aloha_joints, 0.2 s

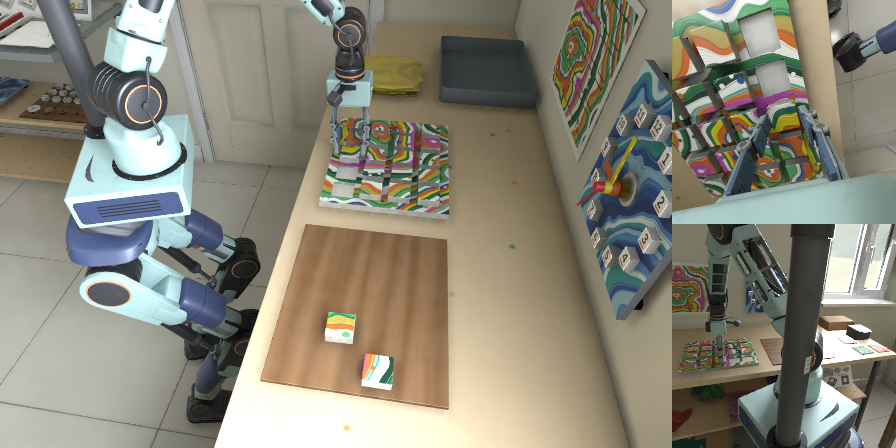R joints -39 31 -36 114 27 42 -83, 472 72 52, 2 0 -100, -94 34 -2, 51. Torso joints 298. Camera 270 -843 712, 13 70 -70, 98 -18 -1
[-0.681, 0.550, -0.632, 1.981, 0.466, 0.737, -1.451, 0.37, 0.298]

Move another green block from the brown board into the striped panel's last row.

[-0.686, 0.508, -0.662, 1.981, 0.432, 0.775, -1.430, 0.42, 0.298]
